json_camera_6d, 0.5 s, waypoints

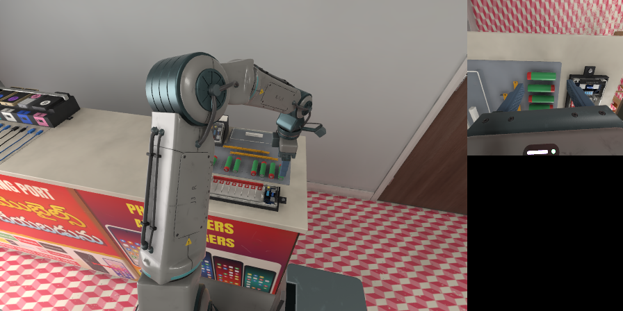R 161 25 748, -1 74 67, -10 67 -74, 80. Base. Head -77 42. Camera 584, 0 -74 -68
{"arm": {"position": [0.161, 0.025, 0.748], "rotation": [0.995, 0.077, -0.070, -0.103, 0.669, -0.736], "gripper": 0.080}, "base": [0.000, 0.000, 0.000], "head": [-1.351, 0.742]}

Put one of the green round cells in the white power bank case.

{"arm": {"position": [0.166, 0.024, 0.759], "rotation": [0.977, 0.154, -0.151, -0.215, 0.659, -0.721], "gripper": 0.080}, "base": [0.000, 0.000, 0.000], "head": [-1.350, 0.742]}
